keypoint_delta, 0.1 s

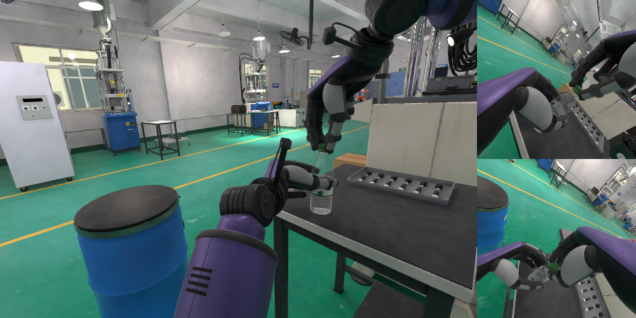R 244 138 619, -3 100 0, -20 -1 98, 20, tips 27 57 217, 42 102 219, 11 105 219, -17 75 98, -39 73 89. L 238 244 618, 92 23 31, 32 1 -95, 56, tips 27 -40 218, 37 -122 219, 7 -122 219, -22 -121 212, -48 -120 191. Camera 1158, -2 27 96, 100 6 0

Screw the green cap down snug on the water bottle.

R495498500495500513518500485t502522494i498489496m500490496r500500499l501500500 L499501500495499514504499486t500478496i500512497m500506498r500502500l500500500
